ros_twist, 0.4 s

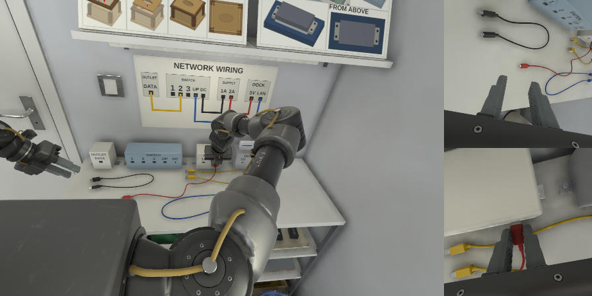R 680 -352 53, 40 0 -92, 1 -100 0, 16. L 503 141 157, 28 -55 -79, 0 -82 58, 31. Base. Camera -46 -238 654, 81 -15 -57, -11 -99 11

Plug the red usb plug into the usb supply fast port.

right_twist: {linear: {x: 0.008, y: 0.000, z: 0.000}, angular: {x: 0.00, y: -0.01, z: 0.01}}
right_gripper: {position: 0.000}
left_twist: {linear: {x: 0.000, y: 0.000, z: 0.000}, angular: {x: 0.00, y: 0.00, z: 0.00}}
left_gripper: {position: 0.031}
cmd_vel: {linear: {x: 0.000, y: 0.000}, angular: {z: 0.000}}
